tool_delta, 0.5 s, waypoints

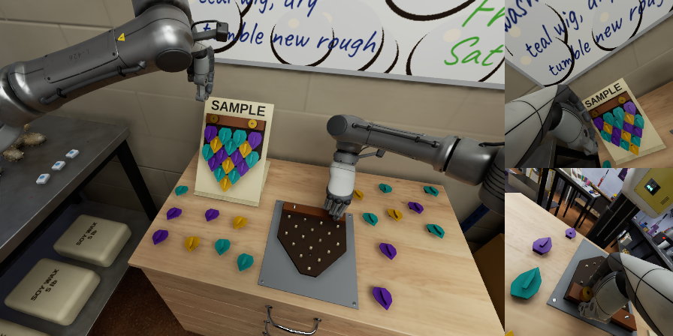R 245 592 435, 0 100 0, -34 0 -94, 17, tips 15 28 134, 16 74 135, 7 47 80, -11 44 71. L -105 274 527, 0 100 0, -9 0 -100, 5, tips 17 -35 122, 19 -66 124, 7 -47 80, -11 -44 71. Base. Camera 636, 0 69 72, 100 0 0

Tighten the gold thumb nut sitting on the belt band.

R500500501500500511483t501509499i502490498m500500498r500500498 L500500500500500500499t500500500i500500500m500500500r500500500 B500500500
